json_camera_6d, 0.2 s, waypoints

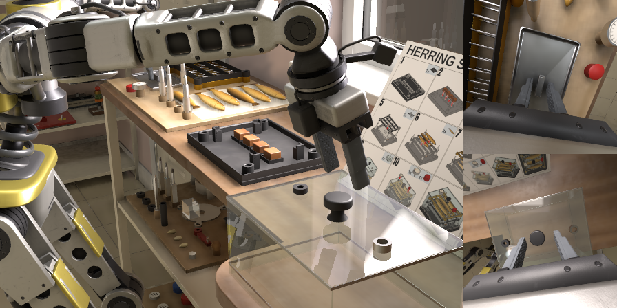R 145 20 850, 30 83 47, 44 32 -84, 55. L -222 -238 1992, 13 97 18, -89 20 -41, 29. Base. Camera 539, -3 -93 -37
{"right": {"position": [0.145, 0.020, 0.850], "rotation": [0.847, -0.462, 0.264, 0.437, 0.320, -0.841], "gripper": 0.055}, "left": {"position": [-0.222, -0.238, 1.992], "rotation": [0.440, 0.110, -0.892, -0.889, 0.196, -0.414], "gripper": 0.029}, "base": [0.000, 0.000, 0.000]}

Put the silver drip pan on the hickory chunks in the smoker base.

{"right": {"position": [0.145, 0.020, 0.850], "rotation": [0.847, -0.462, 0.264, 0.437, 0.320, -0.841], "gripper": 0.055}, "left": {"position": [-0.222, -0.238, 1.992], "rotation": [0.440, 0.110, -0.891, -0.889, 0.196, -0.414], "gripper": 0.000}, "base": [0.000, 0.000, 0.000]}
